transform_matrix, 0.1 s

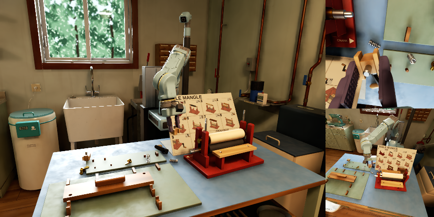R 676 -236 171, 24 8 -97, 31 -95 0, 29. Base. Camera 1430 -557 454, -91 34 -23, 35 94 1
matrix: 0.922 0.307 0.235 0.676 0.297 -0.952 0.079 -0.236 0.248 -0.003 -0.969 0.171; gripper: 0.029
base: 0.000 0.000 0.000

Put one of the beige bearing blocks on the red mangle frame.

matrix: 0.948 0.194 0.252 0.703 0.188 -0.981 0.050 -0.187 0.257 0.000 -0.966 0.189; gripper: 0.001
